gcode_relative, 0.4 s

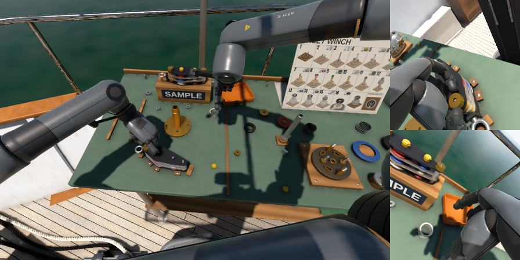R 581 -187 164, 0 0 -100, 91 -42 0, 71, tips 17 -13 122, 29 105 124, 6 44 75, -13 40 67. L 465 99 65, 0 2 -100, 63 78 2, 15, tips 18 -25 108, 26 -68 109, 6 -44 75, -13 -41 66. Base. Head -10 54. Camera 122 -13 609, 58 -10 -81, -17 -99 0

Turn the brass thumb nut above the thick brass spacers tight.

T2 G91 G1 X1.6 Y2.2 Z-1.1 A0.3 B-0.6 C30.5 S14.8
